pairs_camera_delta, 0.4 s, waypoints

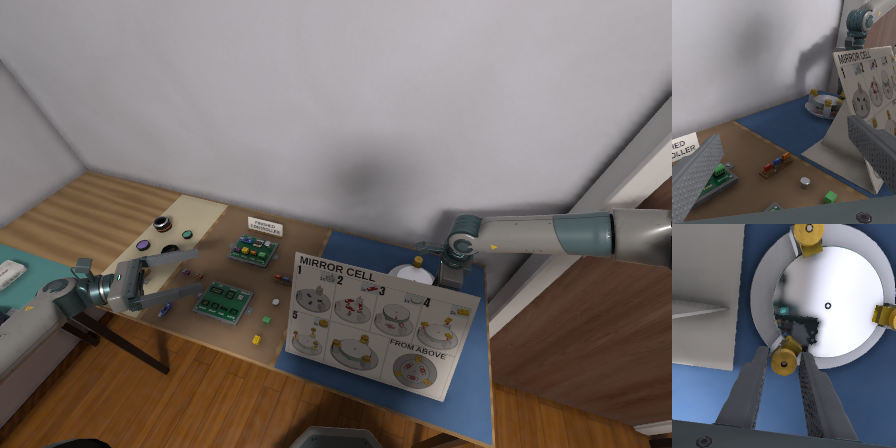R 289 198 810, 0 68 74, 29 -71 65, 32. L -355 115 704, 91 -18 38, 41 51 -76, 128. Base. Camera 1570, 0 -67 -74

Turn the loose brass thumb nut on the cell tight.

R: position x=+0 y=+0 z=+0 rotation rx=-0.1 ry=+6.1 rz=+6.6 grip=-32 | L: position x=+1 y=+0 z=+0 rotation rx=+0.1 ry=+0.0 rz=+0.0 | base forward=+0 left=-1 turn_left=+0.0
